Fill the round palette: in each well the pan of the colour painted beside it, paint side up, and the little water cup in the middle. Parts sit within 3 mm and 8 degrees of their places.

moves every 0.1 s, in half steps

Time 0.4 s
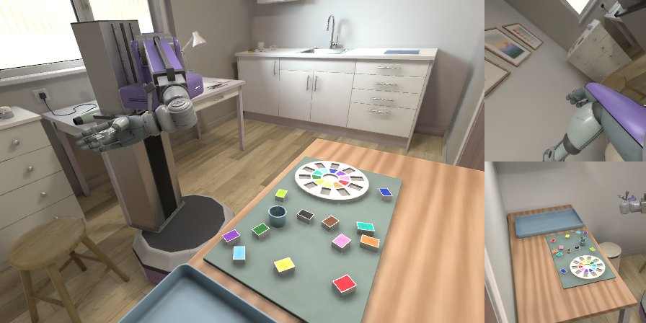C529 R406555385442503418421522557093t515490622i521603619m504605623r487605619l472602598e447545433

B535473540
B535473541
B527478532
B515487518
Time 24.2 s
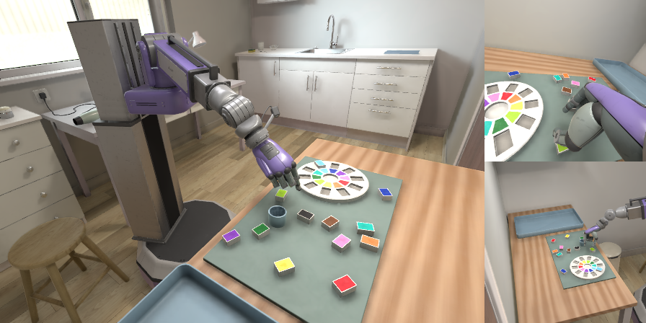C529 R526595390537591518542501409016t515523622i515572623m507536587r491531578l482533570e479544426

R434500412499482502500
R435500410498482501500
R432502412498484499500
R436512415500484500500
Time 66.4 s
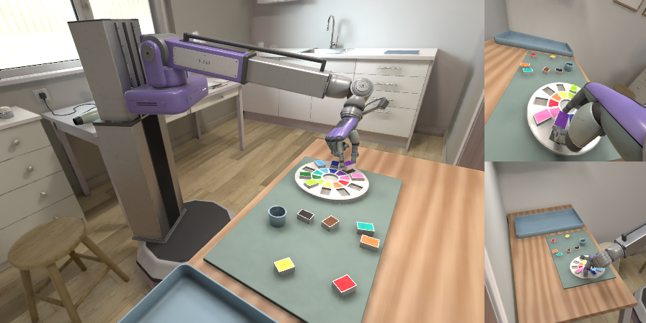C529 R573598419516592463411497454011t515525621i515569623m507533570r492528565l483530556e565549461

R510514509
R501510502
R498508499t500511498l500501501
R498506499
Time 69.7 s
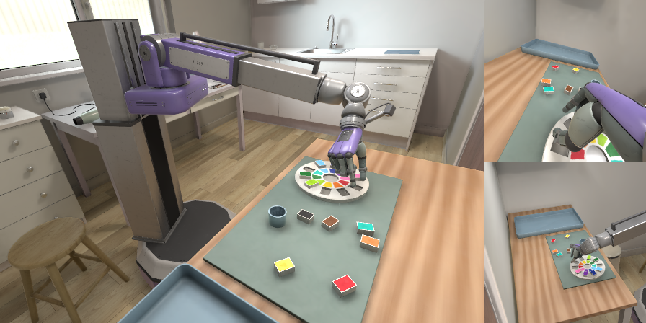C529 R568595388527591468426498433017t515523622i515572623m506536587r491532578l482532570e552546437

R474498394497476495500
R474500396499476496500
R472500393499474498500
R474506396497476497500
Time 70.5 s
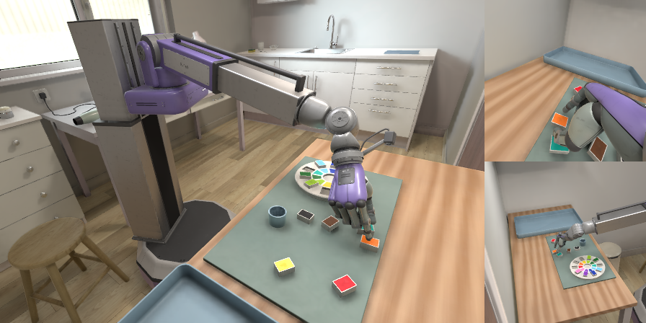C529 R560599350539589477449500414017t515523622i515572623m506536587r491532578l482532570e534551404

R495506486
R497500497
hold
hold
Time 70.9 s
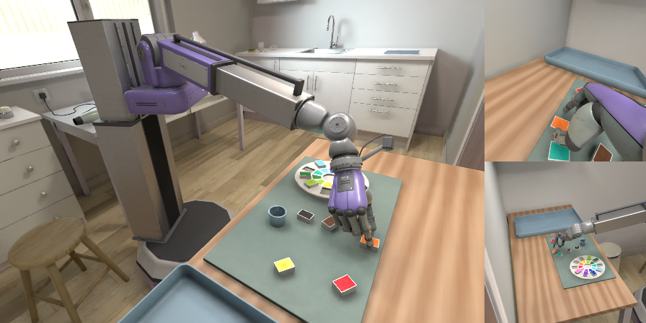C529 R560600348540589478450500413017t515523622i515572623m506536587r491532578l482532570e533552403

R499508502
R499518502
R499522502
R500516500t500501500i500494499
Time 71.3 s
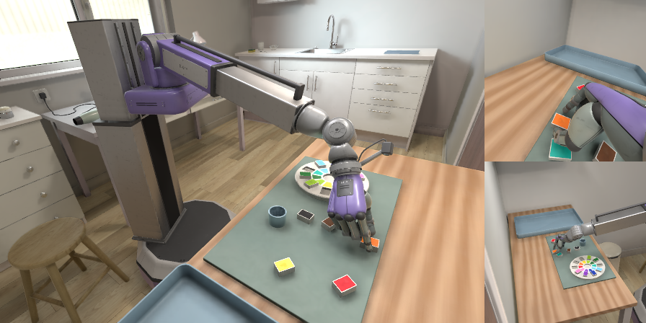C529 R560603348540589477450500413017t515523622i515572623m506536587r491532578l482532570e533554403

R500510500t500504500i501490499
Rt500508500i501493499
R498500501t500510500i500498500
Rt500501500i499500500
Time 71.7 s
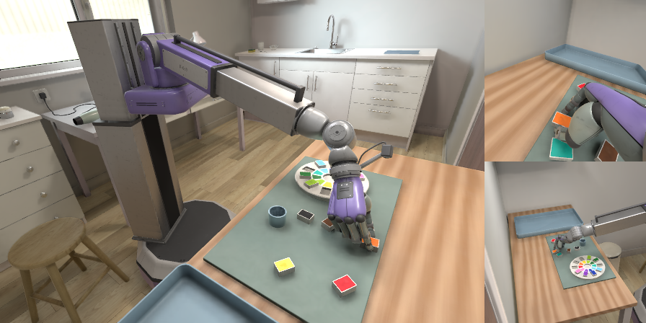C529 R560605348540589477450500413007t515529622i515566623m506536587r491532578l482532570e533556402

Rt500501499i500499500
Rt500504498i501492499m500499497r500499496l501500498
R499496502t501509497i502489498m500498496l502499496
R499492502t501509497m500498496r500499496
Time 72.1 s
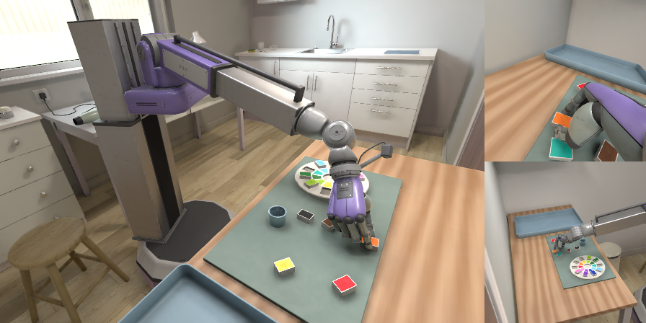C529 R560605348540589477450500413006t515529622i516564622m506536584r492531576l482532568e533556403

R499482502t501513496i502488497m500498496r500499496l502500496
R499472502t501513497m500498496r500499496l502500496
R499460510500506500500m501499496r500499496l501499496
R500454516500510500500m501499496r500499496l501499496
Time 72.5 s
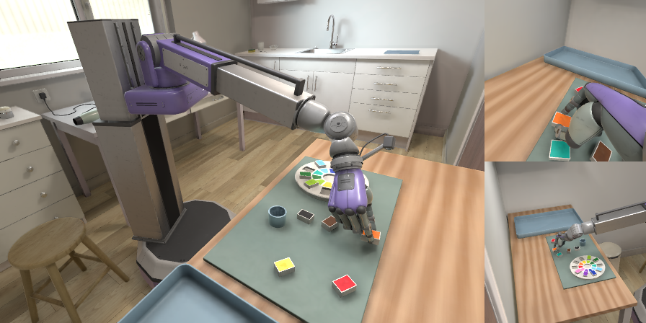C529 R560599349539589477448500414004t515530622i516564622m507533579r492530571l484530562e534552403

R498464514m500499496r500499496l500499496
Rm500499496r500499496
R499496502m500499496r500499496l500501498
Rm500499496r500500496
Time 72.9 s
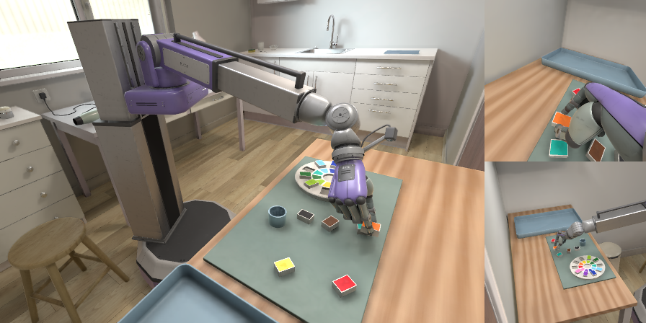C529 R560596350539589476447500416003t515530622i516564622m507532574r492528567l483530558e535548405

hold
R498496506500504500500m500500497r500500497l500501499
R498494514500508500500
R501492529500516500500
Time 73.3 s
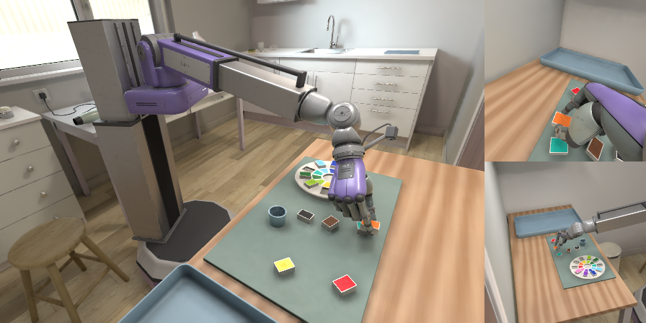C529 R560596351538589475444500417003t515530622i516564622m507532571r492529565l483531557e535548406

R500494546500526500500
R503496559500534500500
R503496565500536500500
R503498567502538501500
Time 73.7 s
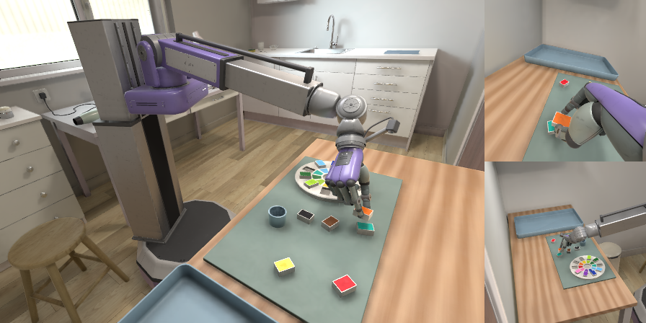C529 R560595363532589467427500432003t515530622i516564622m507532571r492528565l483531556e542547415

R502498569502540499500
R503498567502540499500
R505498568502540501500
R505498568502540501500
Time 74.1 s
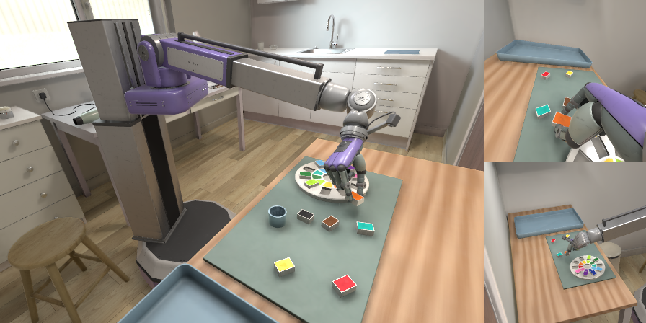C529 R561595374524589461413502451003t515530622i516564622m507532571r492528565l483531556e551547425

R505500568502540501500
R503504567502540499500
R503514565502538499500
R502520554501532498500
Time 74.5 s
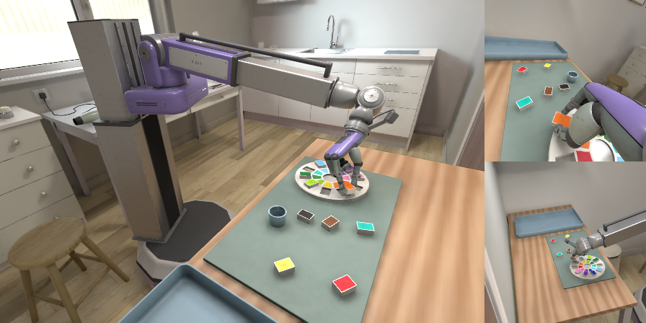C529 R561597389512589456402503479003t515530622i516564622m507532571r492528565l483531556e559548432

R500520537500524500500
R499516520502514501500
R498514508
R499510502
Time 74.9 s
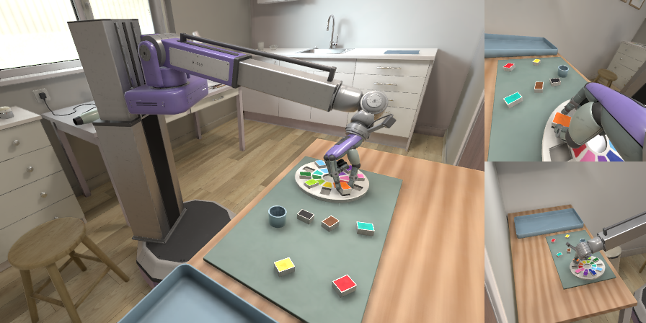C529 R561600393508589455401503487003t515530622i516564622m507532571r492528565l483531556e563551434

R500508500
R498506499
R498504501
R498502501
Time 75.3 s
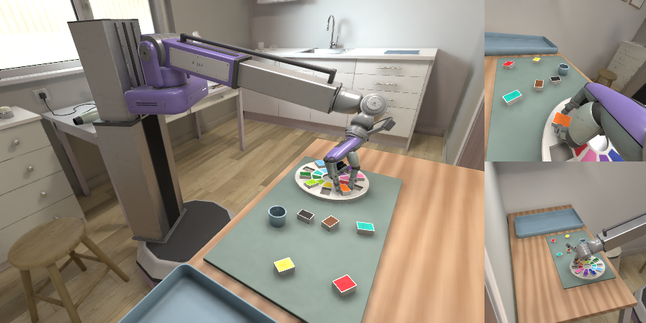C529 R561602393508589456401503487003t515530622i516564622m507532571r492528565l483531556e563552434

hold
hold
R498498499t502512496m500500499r500500498
hold
Rt502509497i501491498r500500499
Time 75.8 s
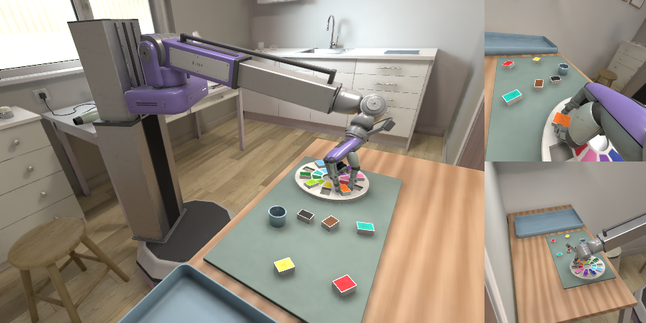C529 R561602393508589456401503487003t515530622i516564622m507532570r492528564l483531556e563553434

Rt500503499i500497499
R498500499t499500500i500501500m500500501r500500501
Rt499499500
Rt500499500i500501500
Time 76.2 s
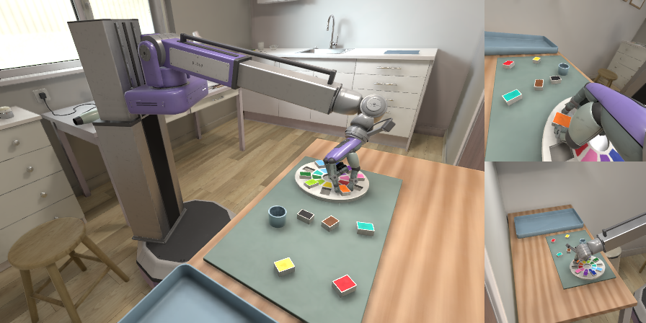C529 R561602393508589456401503487006t515528622i516565622m507532571r492528565l483531556e563553434

Rt500499500
Rt500497500i500503500m500500501
Rt500496500i500504500
Rt500496500m500501503r500500503l500500503
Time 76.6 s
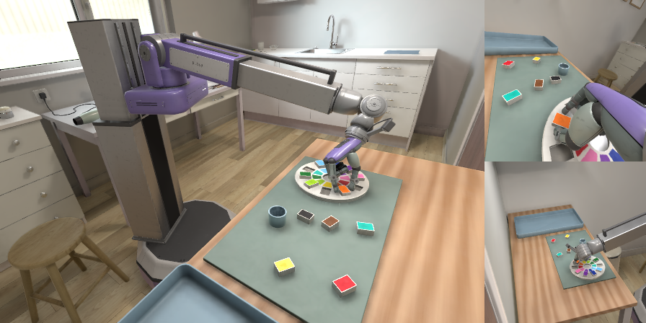C529 R561602393508589456401503487010t515526622i516568622m507532572r492528565l483531557e563553434

Ri499503501r500500505l499500505
Rm499502510r499502509l500500506
Rm499502507r499502508l500501509
R498492499i500501500m500503506r499502507l500501509
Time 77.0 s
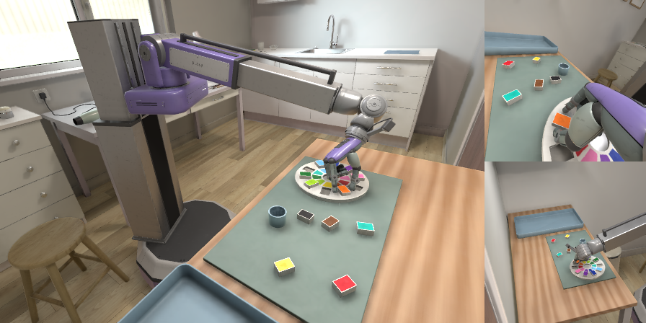C529 R561602393508589456401503487014t514523622i515571623m506534580r491530575l482532565e563553434

R496482499m500502504
R487470488t501499500i500501500r500501502l500501502
R471462469500496500500t501496500i500505500m500501505l500500502
R454466448500494500500t501495500
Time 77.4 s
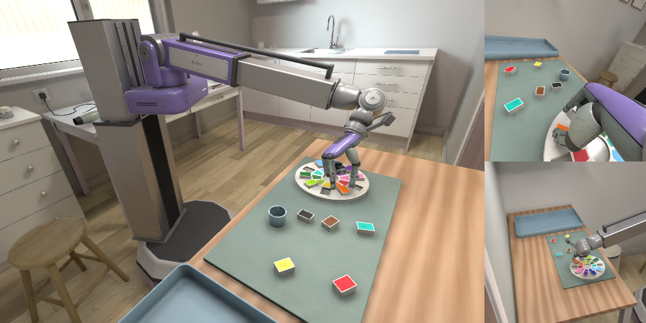C529 R558597389509589456401503486019t515521622i515574623m506536585r491531578l482532569e560549432

R440478430500492500500t500496500
R432488420499492502500
R429496417499492502500
R426498418499492502500
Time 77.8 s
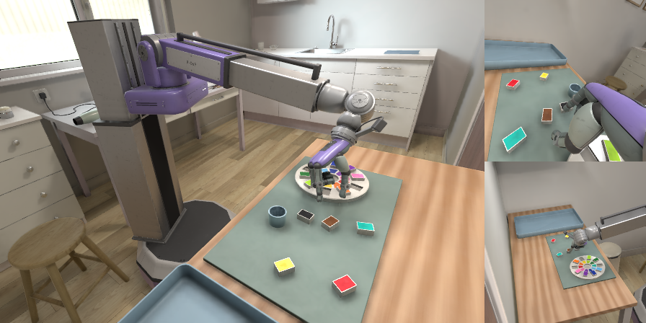C529 R547595375510590457402502481023t515518622i515576623m507537587r491531578l482532570e548546420

R428498419499492502500
R428498419499492502500
R428498419500492500500
R428498419498492499500
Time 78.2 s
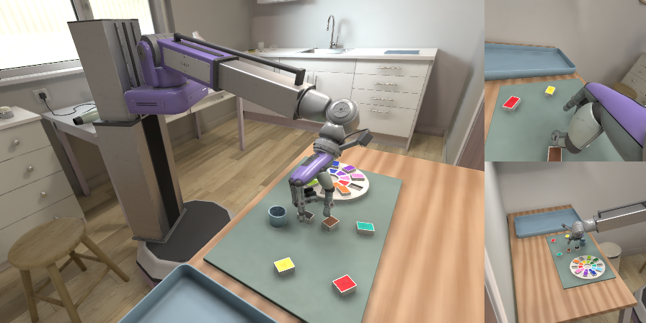C529 R531595356512590458403501475023t515518622i515576623m507537587r491531578l482532570e535546407

R429498417498492501500
R430506419499492502500
R432518422499492502500
R443524435499492502500
